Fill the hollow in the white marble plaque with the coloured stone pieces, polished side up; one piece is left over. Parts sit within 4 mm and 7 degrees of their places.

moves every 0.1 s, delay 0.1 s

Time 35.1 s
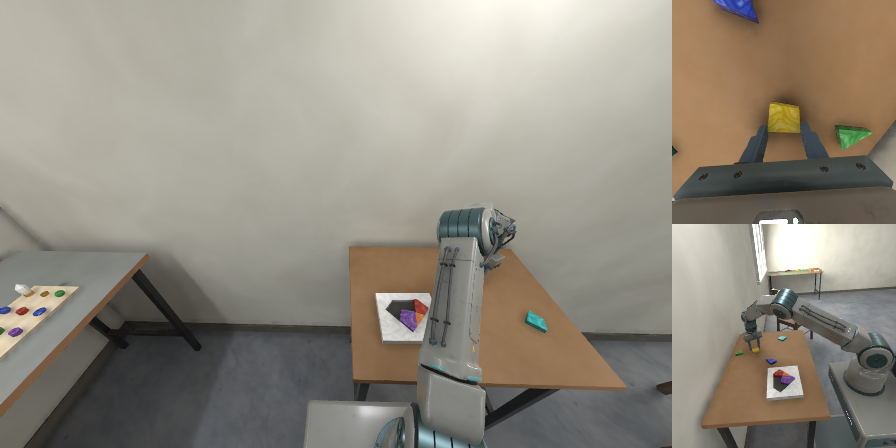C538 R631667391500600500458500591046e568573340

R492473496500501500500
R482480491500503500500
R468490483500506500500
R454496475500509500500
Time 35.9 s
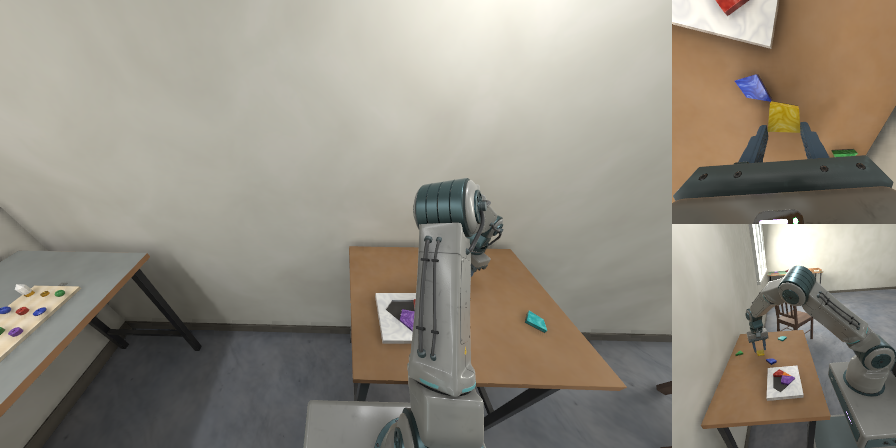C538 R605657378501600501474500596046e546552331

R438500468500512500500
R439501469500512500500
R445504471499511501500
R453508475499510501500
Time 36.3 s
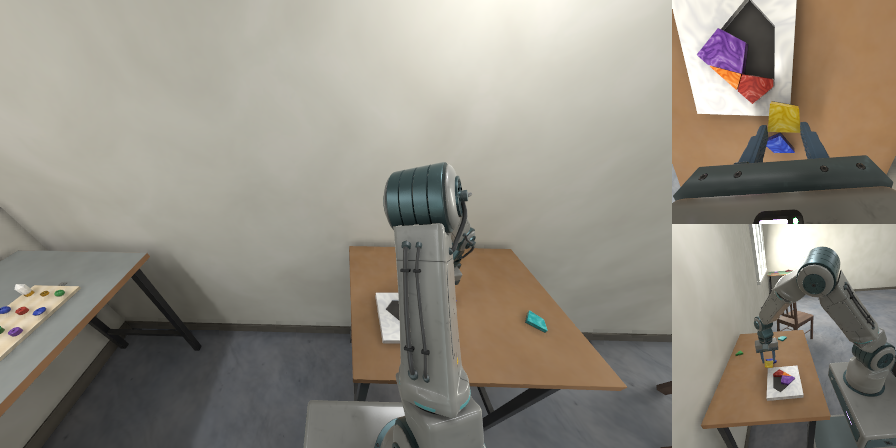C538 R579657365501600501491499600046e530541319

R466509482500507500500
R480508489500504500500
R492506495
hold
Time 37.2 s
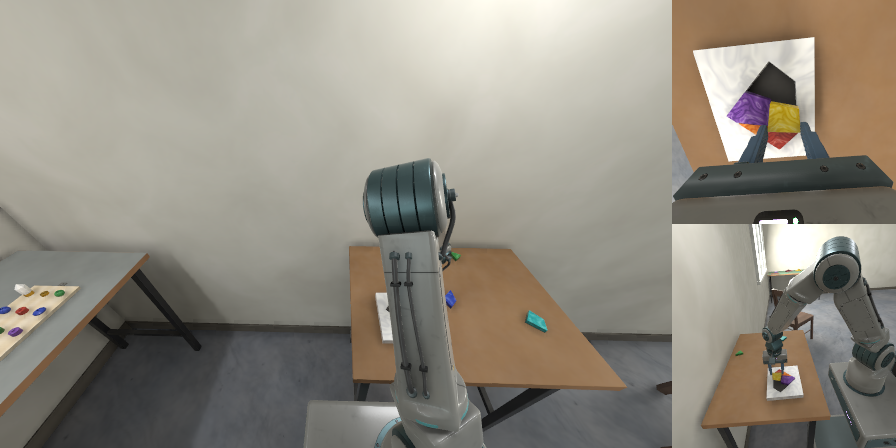C538 R563661356500600500502500600046e522538313

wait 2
R500500500
R500501501
R500502501
R500503501
R501503500
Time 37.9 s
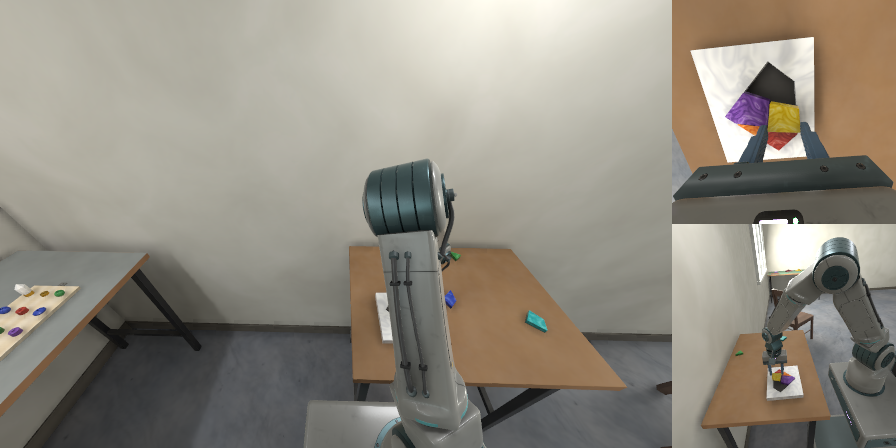C538 R563662357500600500502500600046e522538313

R501503500
R501503499
R501503498
R501503498
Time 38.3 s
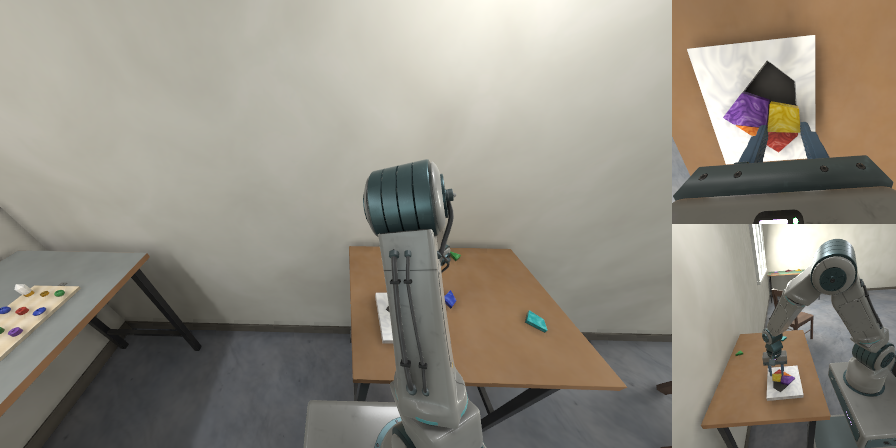C538 R563663357500600500502500600046e523539315

R500503499
R500503500
R500503500
R500503500
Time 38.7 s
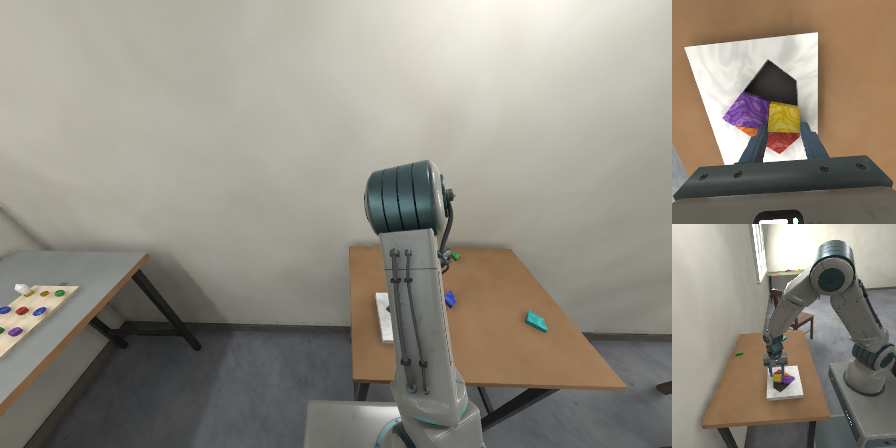C538 R564665356500600500502500600046e523539315

R500502500
R500502500
hold
hold
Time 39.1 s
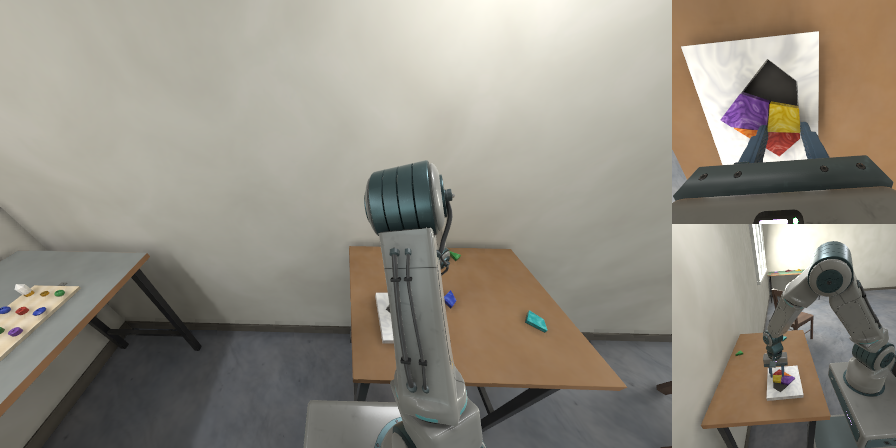C538 R563666356500600500502500600046e523540316

R501500500500500500510
R501500500500500500505
R500500500
hold
hold
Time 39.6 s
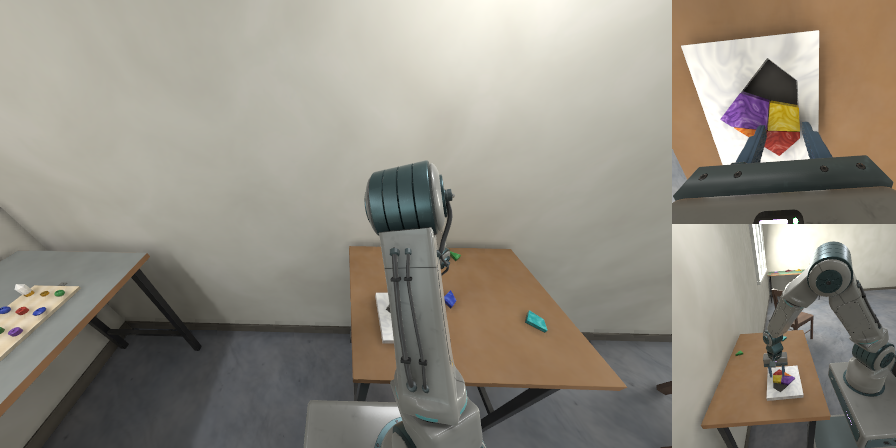C538 R564666356500600500502500600051e523540316

hold
R500496500
R501491500
R506485501500496500500
R513482502500491500500
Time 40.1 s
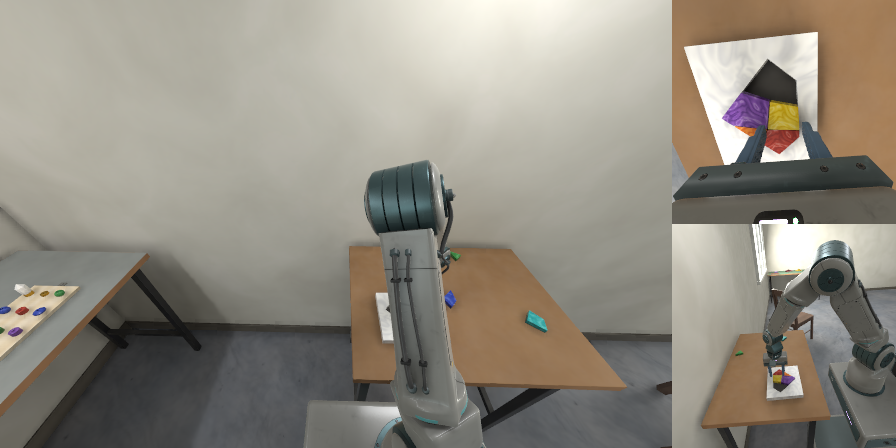C538 R564664356500600500502500600051e523539315

R531486506500479500500
R549493509500467500500
R559503510500461500500e539510519
R558509509500461500500
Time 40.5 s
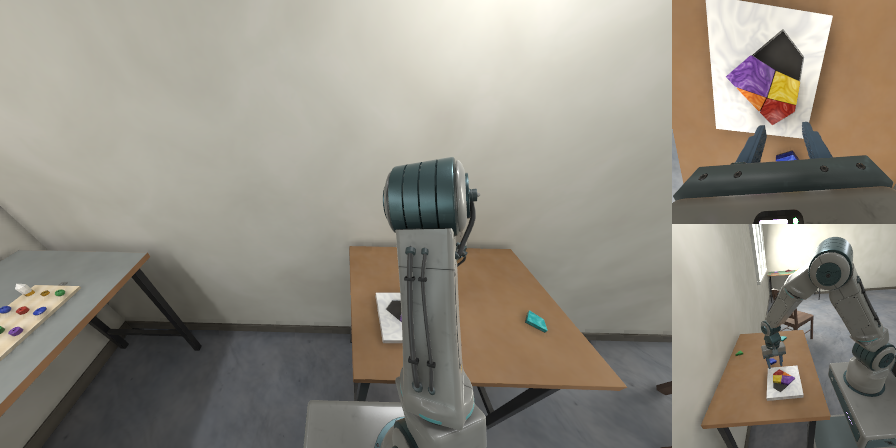C538 R576658359500600500473500596051e532538315

R543511507500470500500
R526510505500481500500
R511506502500491500500
R503503501
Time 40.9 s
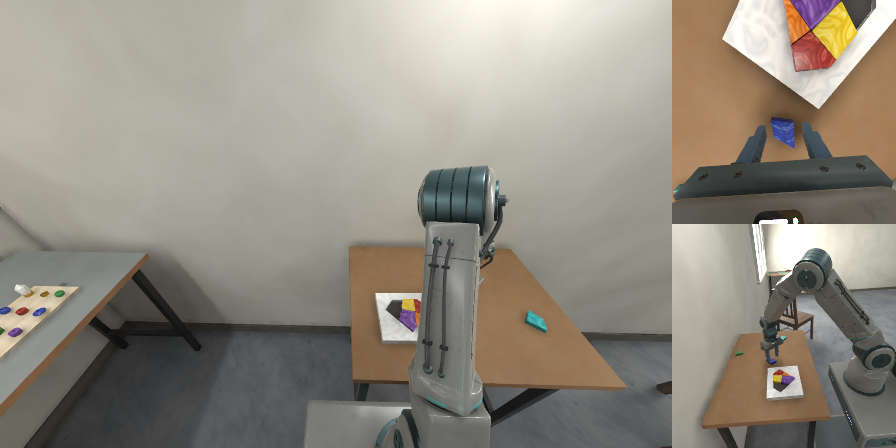C538 R595663361500600500435500576051e545543321

hold
hold
hold
hold
hold
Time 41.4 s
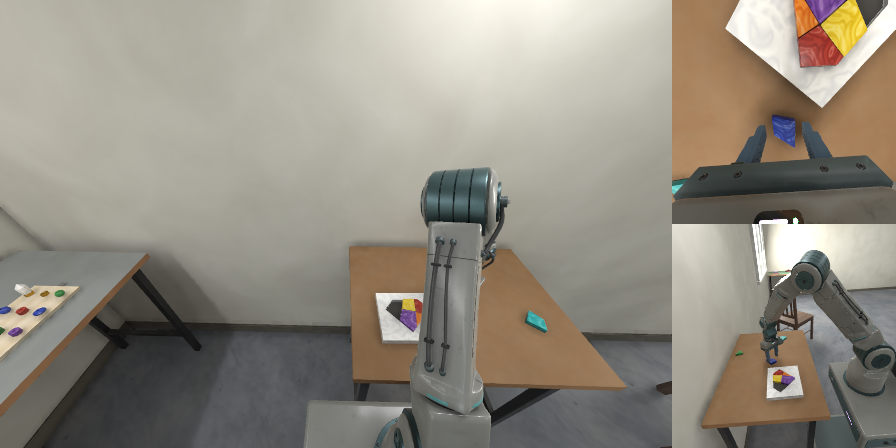C538 R596663362500600500433500574051e546544322

R500504500
R500509500
R500513500
R500514500
R500511500
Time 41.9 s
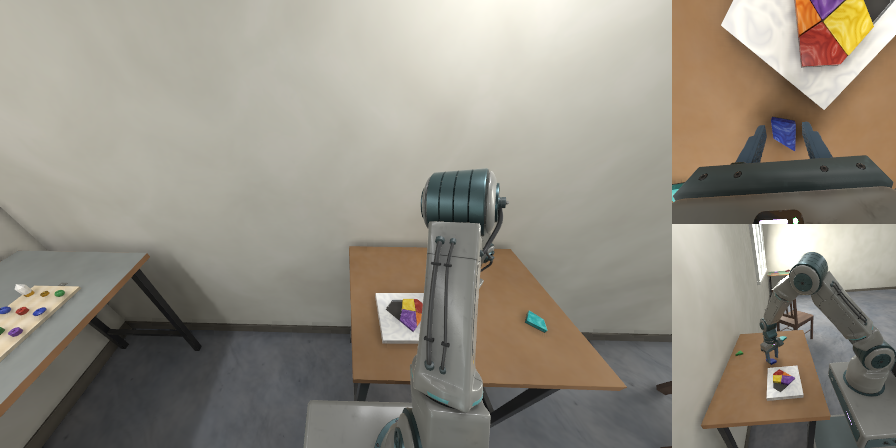C538 R596667362500600500433500574051e547545324

R500506500
R500502500
hold
hold
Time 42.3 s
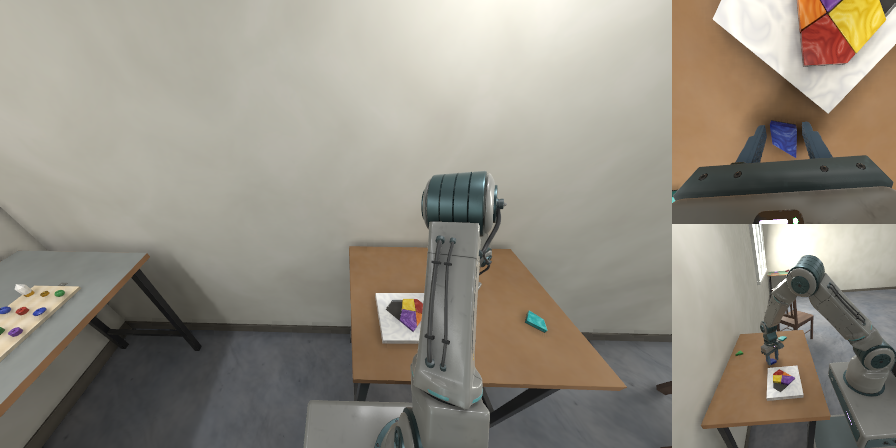C538 R596670362500600500433500574051e548547325

R500500500500500500482
hold
hold
hold
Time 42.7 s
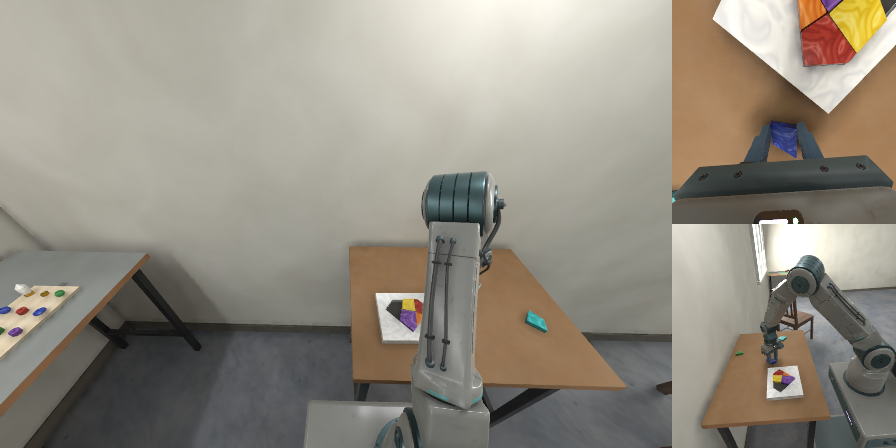C538 R596670362500600500433500574037e548547325

hold
R500500500500500499495
hold
R500500500500500500500
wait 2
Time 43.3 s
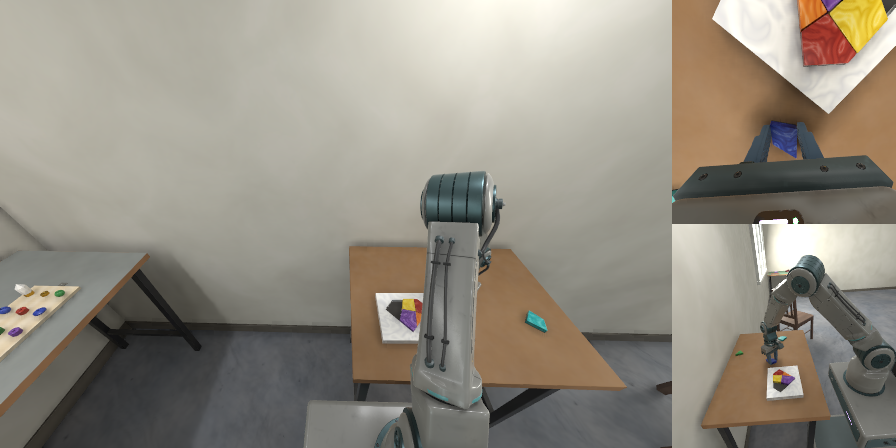C538 R596670362500600500433500574037e548547325

R500495500
R500489500
R500479500
R499472500500499500500
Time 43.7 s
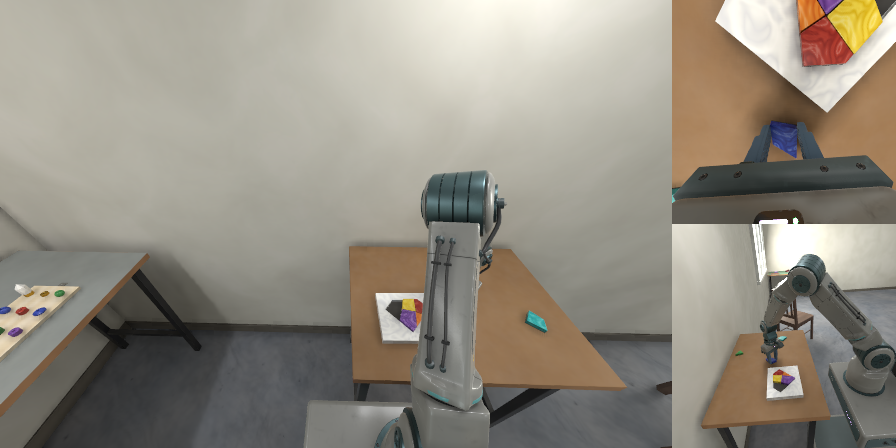C538 R596667362500600500433500574037e547544323

R496474499500493500500
R491481499500486500500
R483490498500473500500
R475496497500460500500
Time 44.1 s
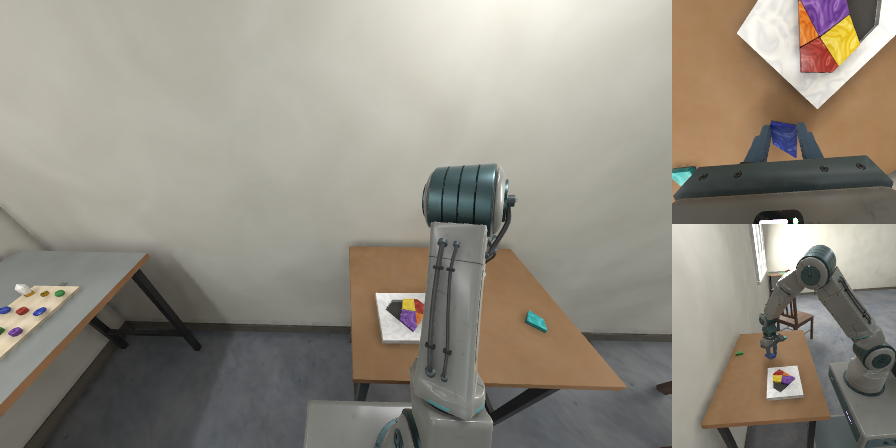C538 R594658361500600500426500567037e545540318

R470500497500452500500
R469500497499449500500
R468500497499448500500
R467500496500448500500
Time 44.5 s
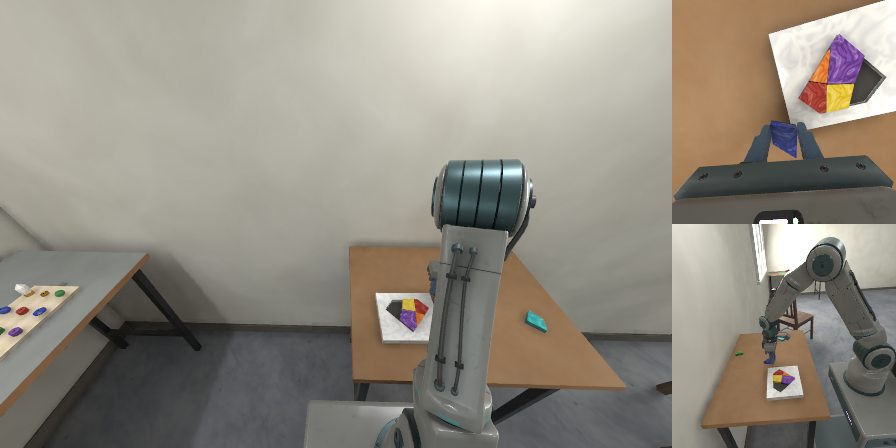C538 R582657360500600500400500507037e544536311

R467500496500448501500
R467499497500448501500e496494489
R468500497500448500500
R468501496500449500500
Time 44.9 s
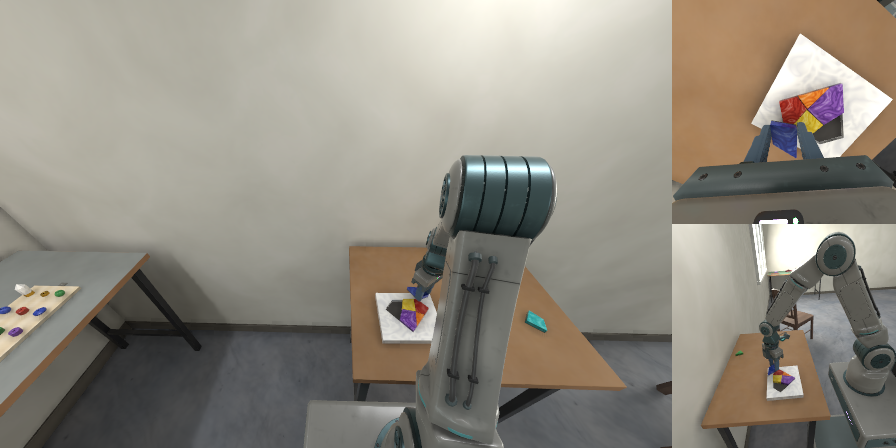C538 R568657359500600500424500435037e543532305

R471504497500453500500
R475507498500459500500
R482509498500471500500
R489509499500483501500
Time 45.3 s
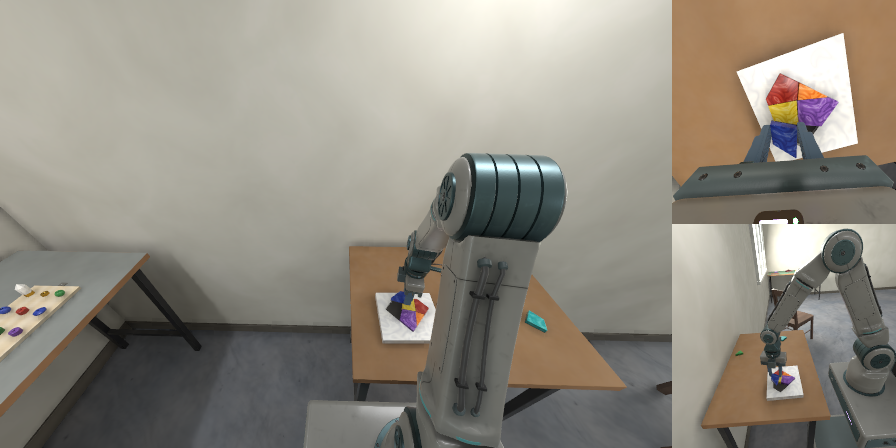C538 R556658358500600500483500402037e543531303

R495506499500492501500
R499503500
hold
hold
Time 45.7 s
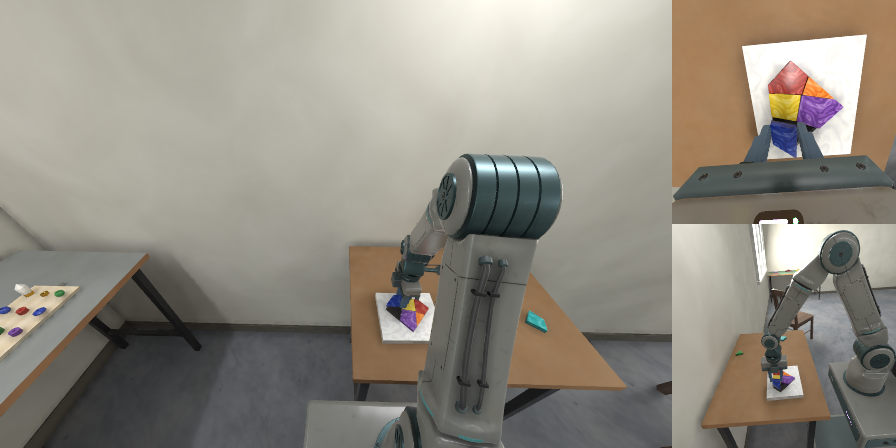C538 R552661357500600500499500400037e543532305

hold
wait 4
R500501500
R500503499
R500504499
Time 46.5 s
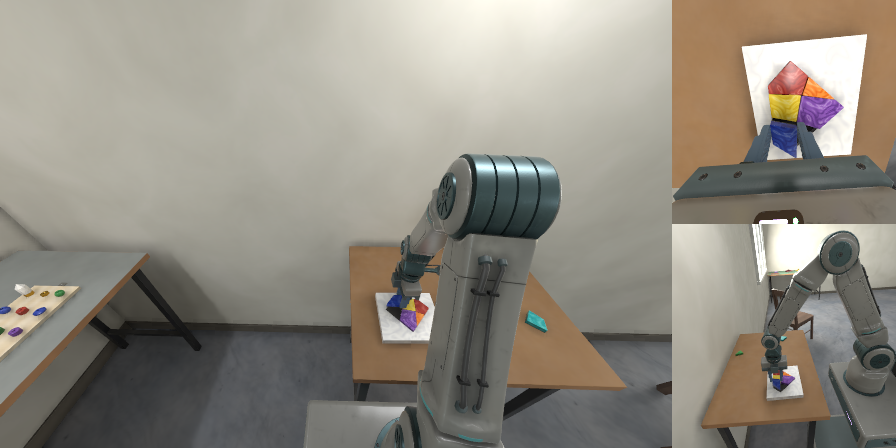C538 R553662357500600500499500400037e544532305

R500504499
R500503499
R501503499
R502503500
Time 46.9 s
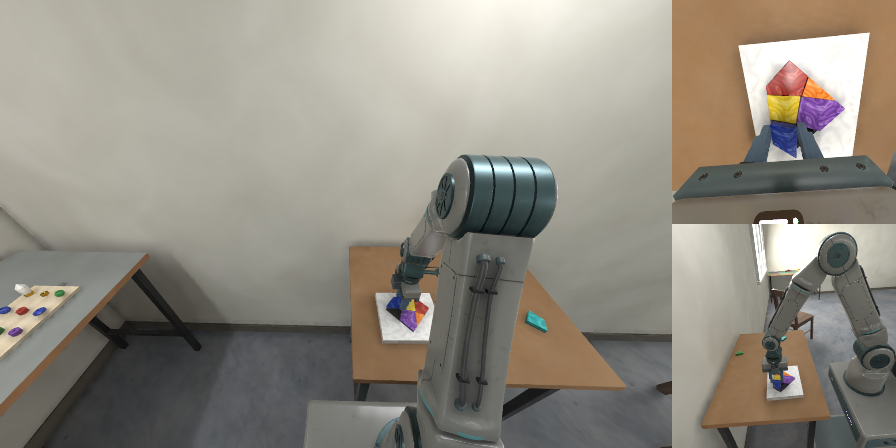C538 R553663357500600500499500400037e544533306

R501503500
R500502500
R500502499
R500503500
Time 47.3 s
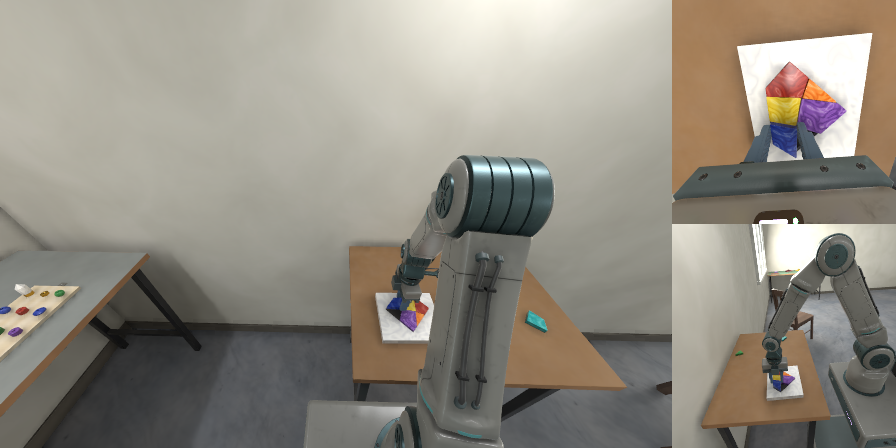C538 R553665357500600500499500400037e544533307

R500503501
R500502501
hold
hold
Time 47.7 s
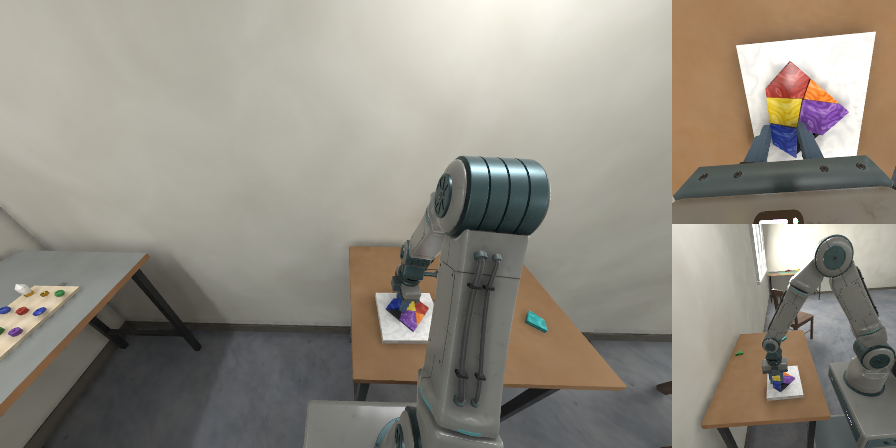C538 R553666357500600500499500400037e544534308

R500500500500500500510
R500500500500500500505
hold
hold
hold
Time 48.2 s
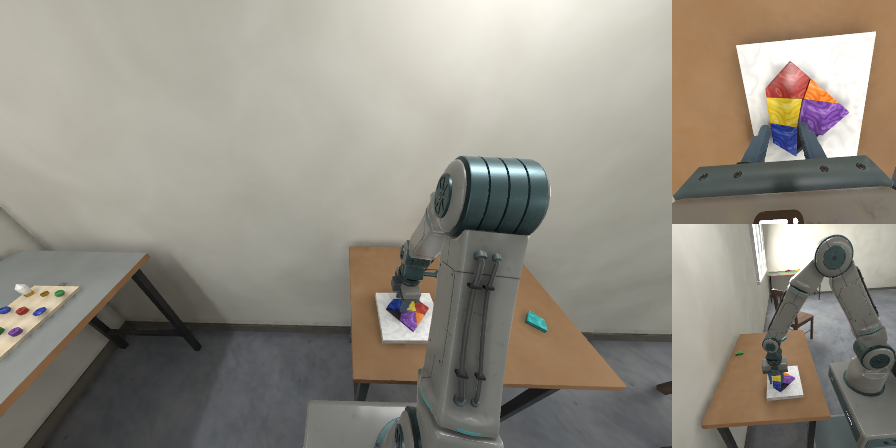C538 R553666357500600500499500400042e544534308

hold
R500496500
R500491500
R503485502500502500500
R508482506500504500507
R520485516500510500500
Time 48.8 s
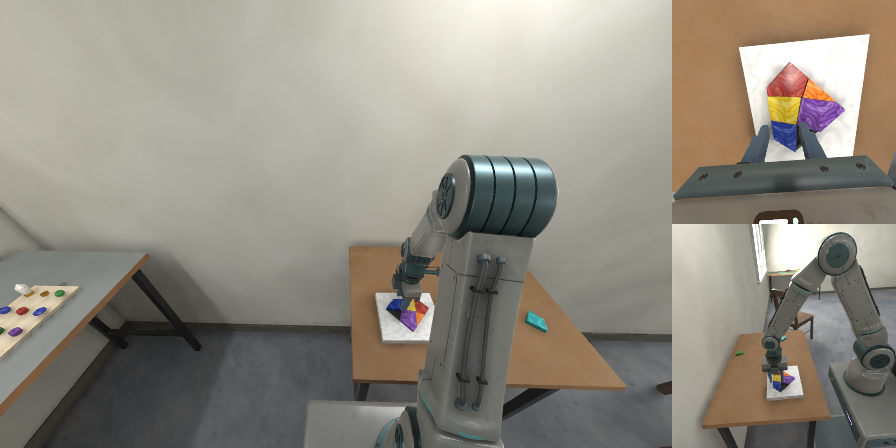C538 R553662357500600500498500400042e544533306

R532491525500516500500
R542497533500521500500
R548499537500524500500
R551500539500526500500
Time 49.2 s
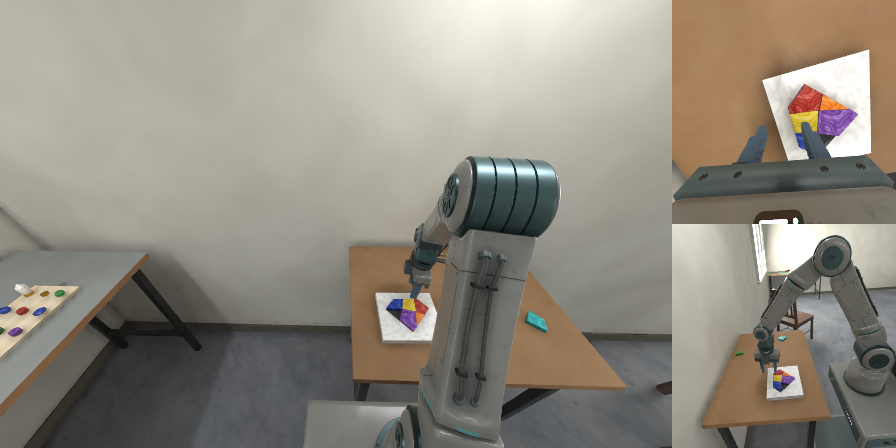C538 R566658367500600500477500403049e548535309

R551500539500526500500
R551500539500525499500e514527531
R551500539500525499500e515530531
R550500539501526499500e518534530
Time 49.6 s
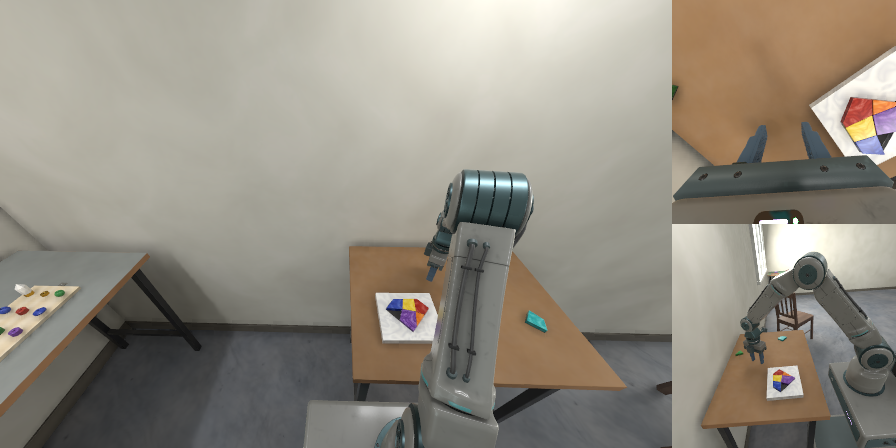C538 R587658383500600500442499418049e555545322

R551500539501526500500
R551500539501525500500
R550502539500525499500
R546506537500523499500
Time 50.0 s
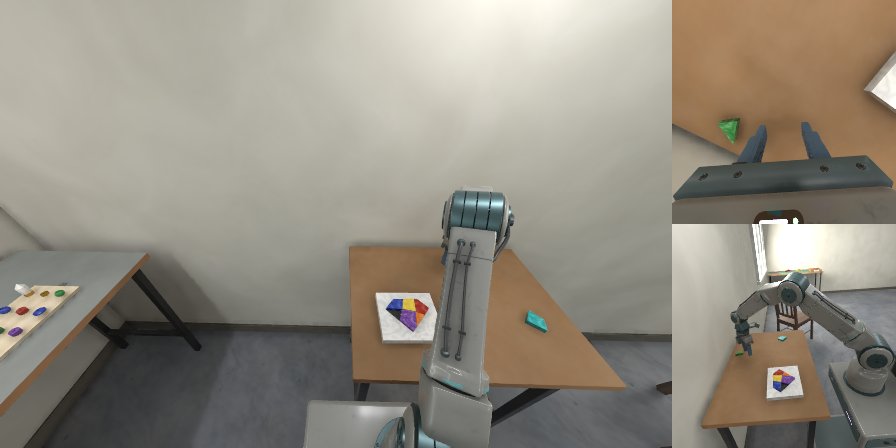C538 R609658400499600500416499446049e565562334

R540509532501520499500
R528511522501514499500
R516510513501508500500
R507506507501503500500
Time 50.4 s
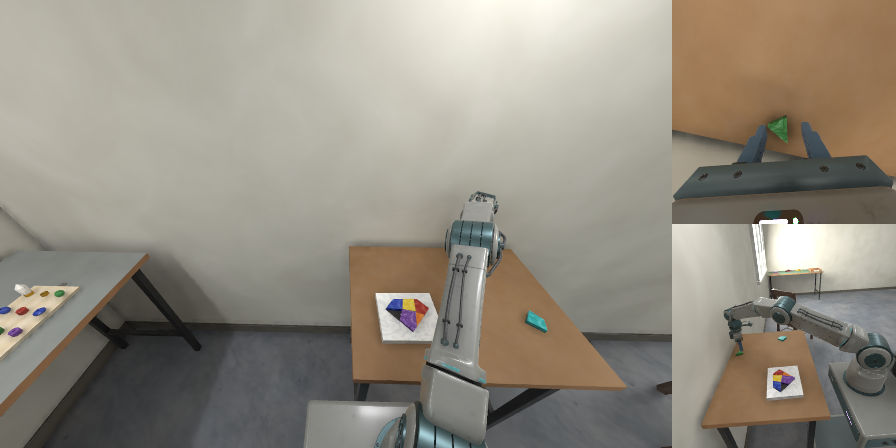C538 R626662412500600499404500472049e576585342

hold
R500500501
hold
hold
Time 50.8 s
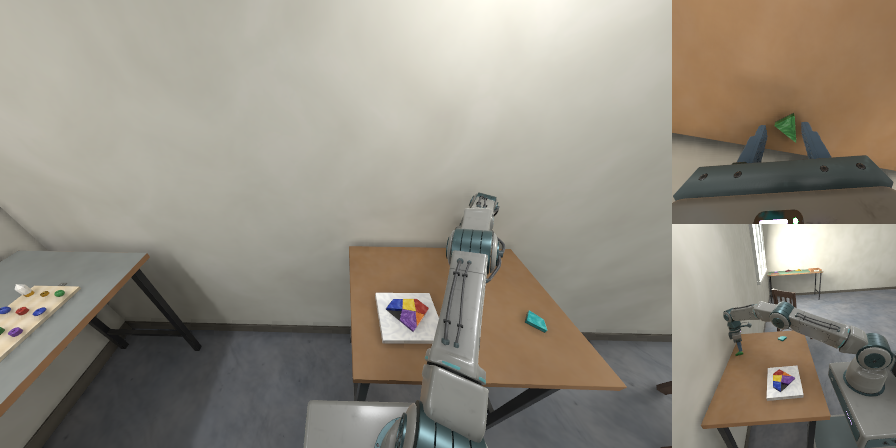C538 R628663414500600500403500475049e579590343

hold
hold
hold
R500504500
R500508499
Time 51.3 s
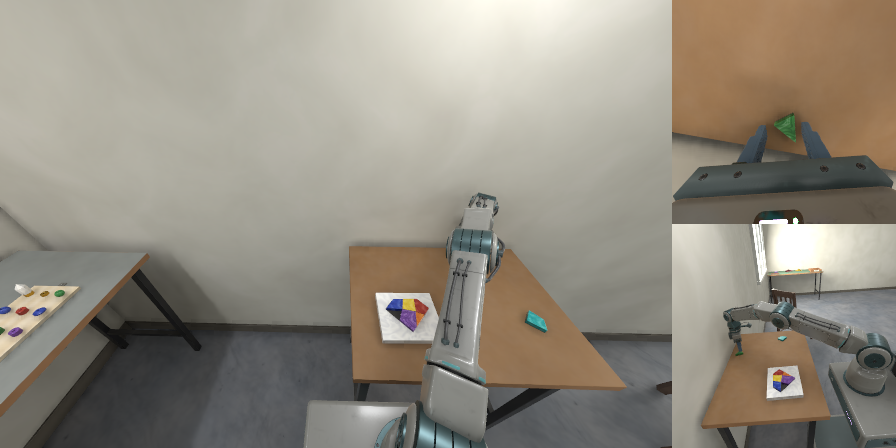C538 R628663414500600500403500475049e579590343

R500513499
R500514499
R500512499
R500507500
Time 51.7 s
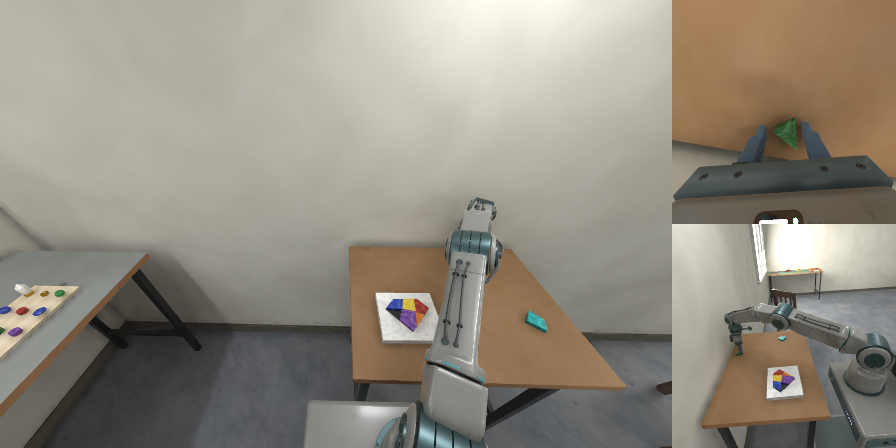C538 R628669414500600500403500475049e579592343

hold
hold
hold
R500500499500500500481
hold
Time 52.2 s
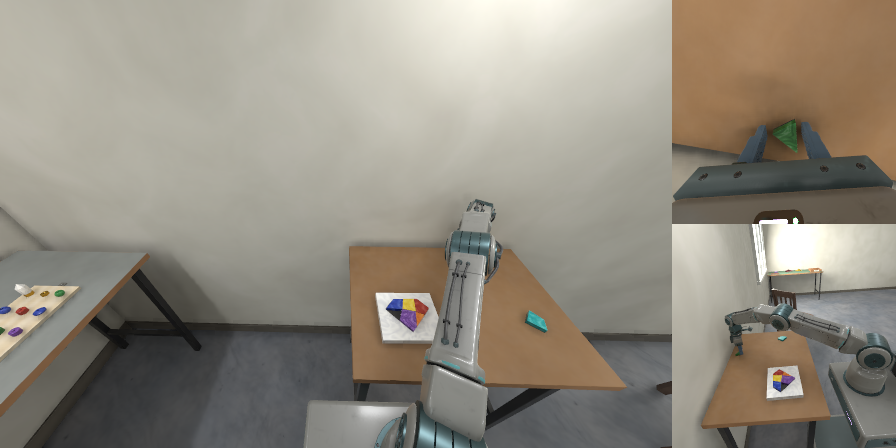C538 R628670414500600500403500475047e579592343

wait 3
R500499500500500500495
hold
hold
R500500500
hold
hold
R500495500
R500489500
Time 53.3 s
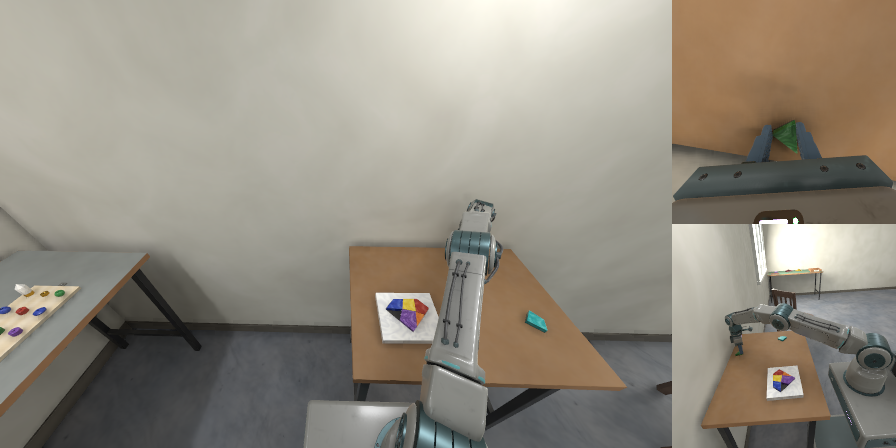C538 R628670414500600500403500475034e579592343

R500479500
R499473499
R494473494
R486480488500498500500
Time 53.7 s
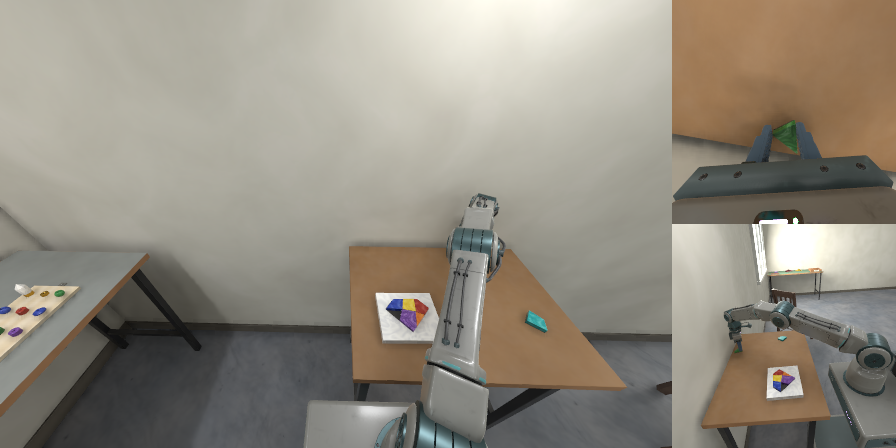C538 R628662413500600500403500475034e578588342

R474489479500495500500
R465496470500494500500
R456499462500493500500e464446480
R451499458500491500500
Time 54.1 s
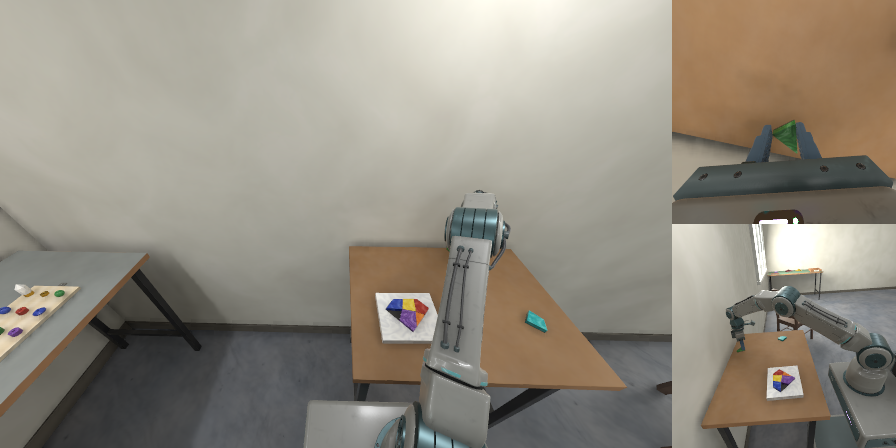C538 R618657405500600500405500470034e569569337

R449500456499491500500
R449500455499491501500
R450501455499491501500
R450501455499491500500
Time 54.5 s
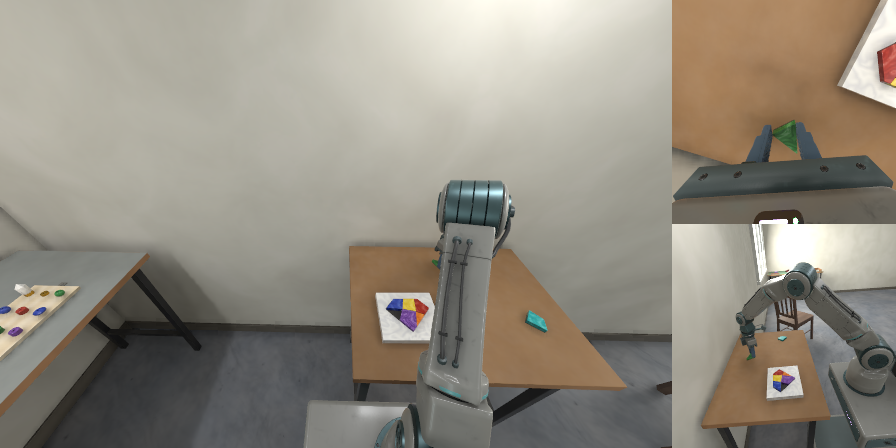C538 R597656388500600501410501457034e555549326

R449501456499491500500
R449500456499491501500
R449500456499491501500
R450501457499492500500
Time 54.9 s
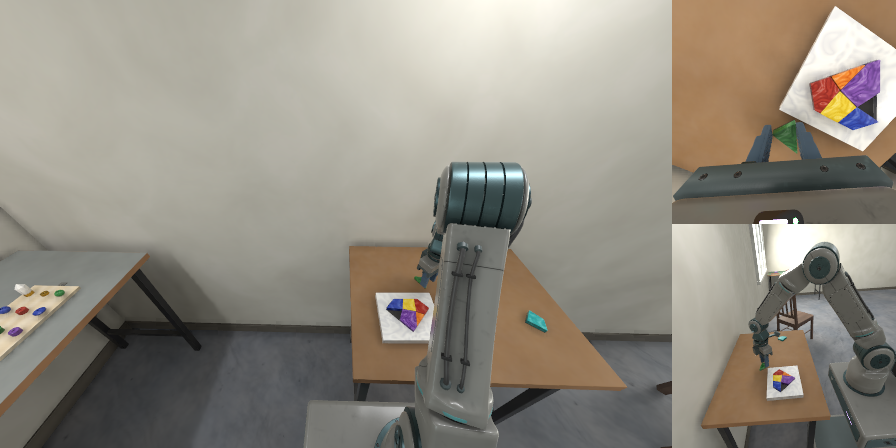C538 R575657369500600501416501446034e545537312

R453504460499492500500
R459507464499493501500
R470509474500495501500
R482508485500497500500
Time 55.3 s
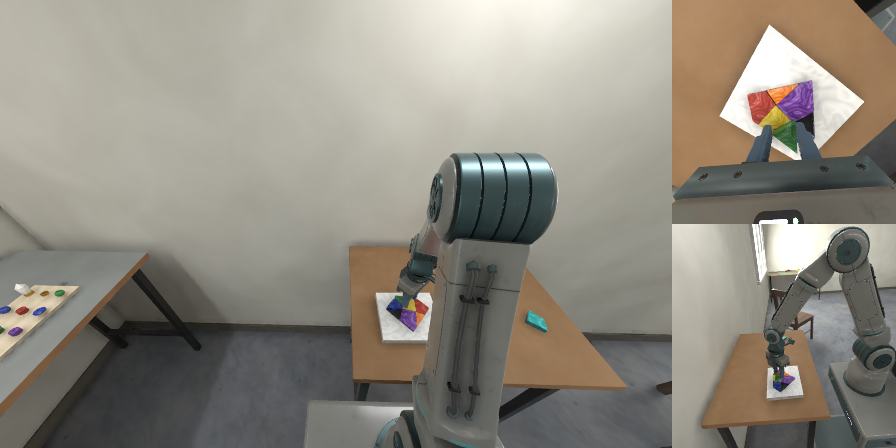C538 R555658352500600500423500436034e538530301

R491506493
R497504497
hold
hold
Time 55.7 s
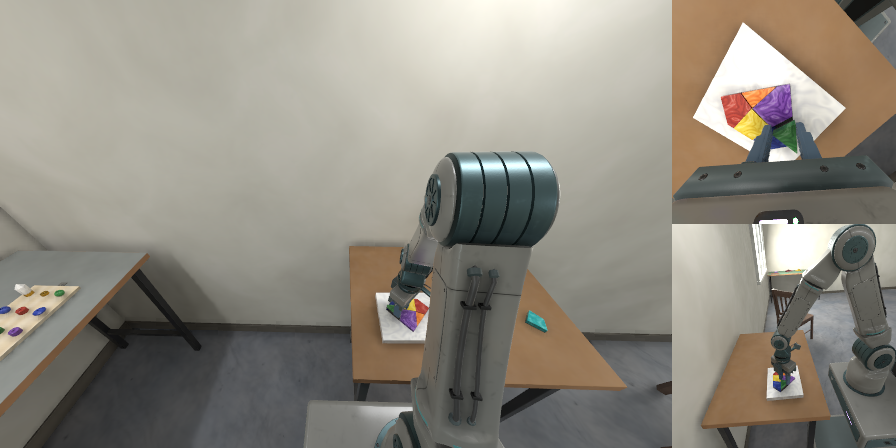C538 R550661348500600500425500434034e537529300

hold
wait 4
R500501500500499500500
R500503500
R500504500499499500500
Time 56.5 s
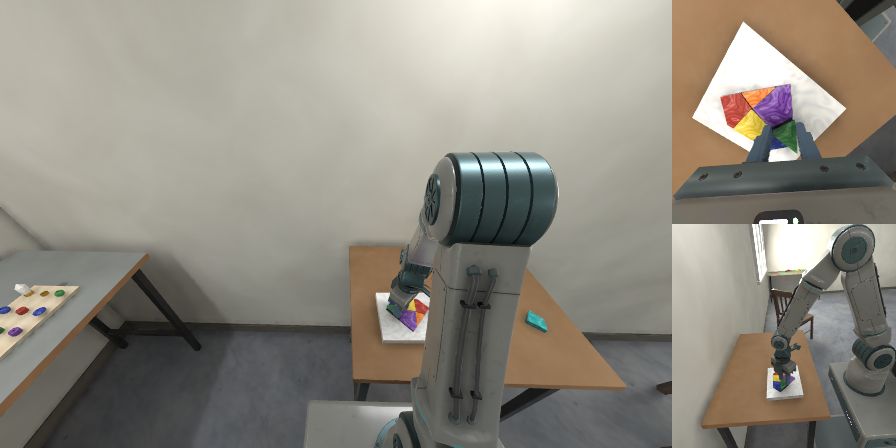C538 R550661348500600500425500434034e537529300

R500504500
R501503500
R502503500
R502503501
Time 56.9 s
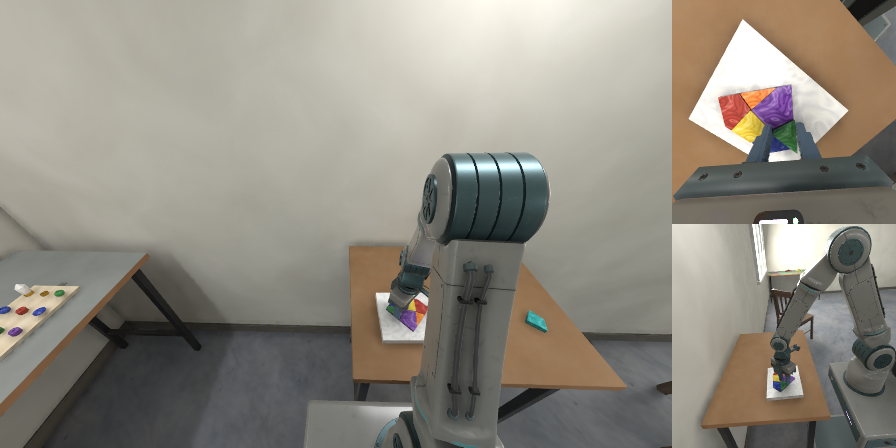C538 R550663348500600499426500433034e537530302

R501503501
R501502501
R500503500
R500503500
